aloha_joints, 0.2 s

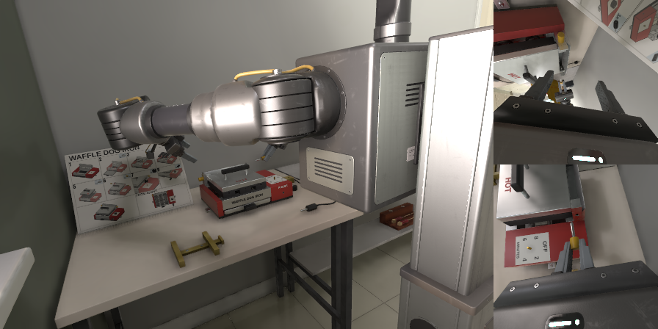R joints 85 19 -90 52 -56 28 38, 696 -96 136, 9 67 -74, 99 -2 10, 14. L joints 86 39 -78 62 -56 27 15, 716 235 225, 31 -72 -62, 87 -6 50, 80. Torso joints 725. Base. Camera -311 540 452, 85 -45 -27, -49 -87 -9
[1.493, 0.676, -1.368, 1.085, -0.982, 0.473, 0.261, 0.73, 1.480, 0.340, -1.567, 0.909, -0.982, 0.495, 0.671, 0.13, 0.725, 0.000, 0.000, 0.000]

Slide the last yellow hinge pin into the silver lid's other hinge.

[1.493, 0.676, -1.368, 1.083, -0.982, 0.476, 0.259, 0.73, 1.463, 0.212, -1.648, 0.645, -0.981, 0.677, 0.659, 0.00, 0.725, 0.000, 0.000, 0.000]
